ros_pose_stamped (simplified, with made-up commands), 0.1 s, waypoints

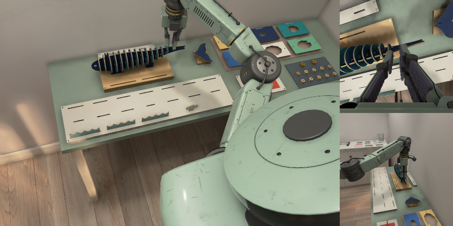R 809 -74 131, 0 -1 -100, -29 -96 1, 12. Base. Camera 48 266 971, 47 -24 -85, -31 -94 9
pose: {position: {x: 0.8095, y: -0.0736, z: 0.1306}, orientation: {x: 0.989, y: -0.147, z: 0.002, w: 0.004}}
gripper: {position: 0.0119}
base: {forward: 0.0000, left: 0.0000, turn_left: 0.000}

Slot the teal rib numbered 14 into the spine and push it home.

pose: {position: {x: 0.8104, y: -0.0724, z: 0.1196}, orientation: {x: 0.990, y: -0.139, z: 0.001, w: 0.004}}
gripper: {position: 0.0120}
base: {forward: -0.0002, left: -0.0001, turn_left: 0.000}
